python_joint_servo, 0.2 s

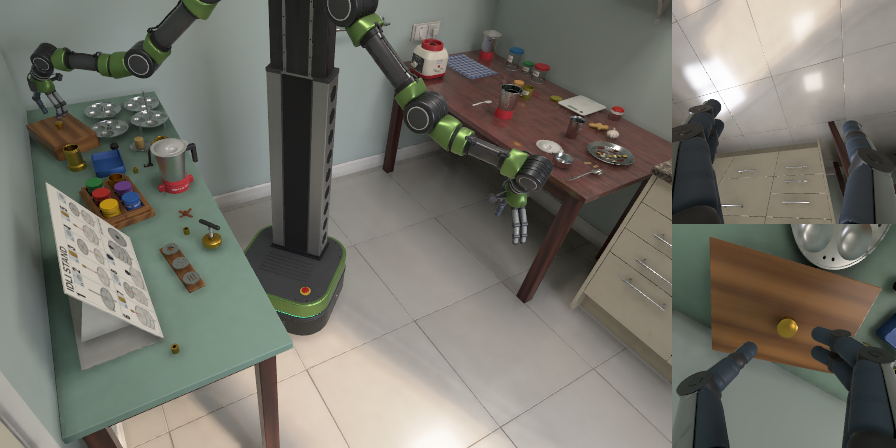R joints 75 38 54 -14 -54 -158, 237 -877 132, 0 0 -100, 4 100 0, 58, tips 0 -38 145, 12 37 146, -12 37 146. L joints 72 45 43 -28 -107 -47, 229 820 127, 6 13 -99, -89 -44 -11, 126, tips 0 75 145, 12 -74 147, -12 -74 147. Torso joints 726. Base. Camera 1406 594 1012, -73 -20 -66, -32 95 6
right.servo_j([1.307, 0.672, 0.942, -0.238, -0.950, -2.764])
right.gripper.move(0.058)
right.move_thumb(0.000, -0.038, 0.145)
right.move_index(0.012, 0.037, 0.146)
right.move_middle(-0.012, 0.037, 0.146)
left.servo_j([1.252, 0.781, 0.747, -0.489, -1.873, -0.824])
left.gripper.move(0.126)
left.move_thumb(0.000, 0.075, 0.145)
left.move_index(0.012, -0.074, 0.147)
left.move_middle(-0.012, -0.074, 0.147)
torso.move(0.726)
base.move(0.000, 0.000, 0.000)

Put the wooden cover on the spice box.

right.servo_j([1.310, 0.667, 0.911, -0.242, -0.914, -2.758])
right.gripper.move(0.049)
right.move_thumb(0.000, -0.033, 0.145)
right.move_index(0.012, 0.032, 0.146)
right.move_middle(-0.012, 0.032, 0.146)
